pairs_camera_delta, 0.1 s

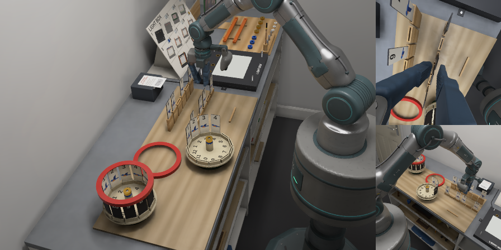R 69 -181 1754, 7 75 66, 94 16 -29, 16. Base. Camera 1175, -7 -75 -65

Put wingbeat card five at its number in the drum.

position x=+1 y=+6 z=+6 | base forward=+0 left=+0 turn_left=+0.0
